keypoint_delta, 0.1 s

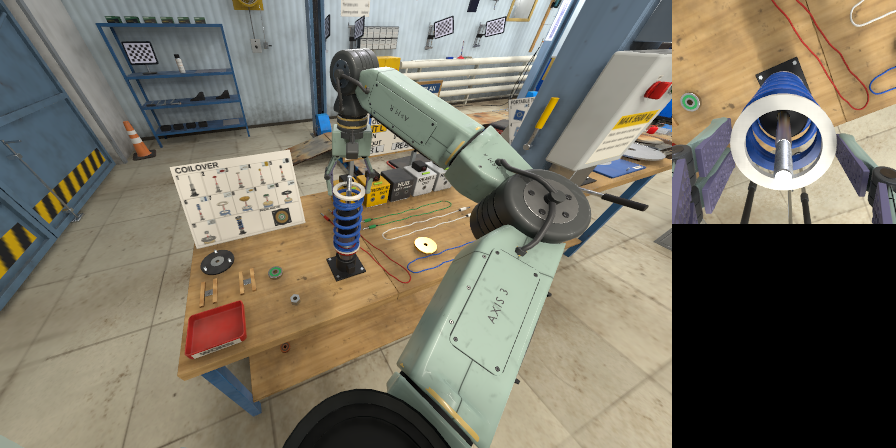R 33 306 495, 0 100 0, 100 0 -4, 82. Base. Head 17 41. Camera 624, 0 66 76, 100 0 0

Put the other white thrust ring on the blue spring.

R500503501513500499487500501 B500500500 E499500
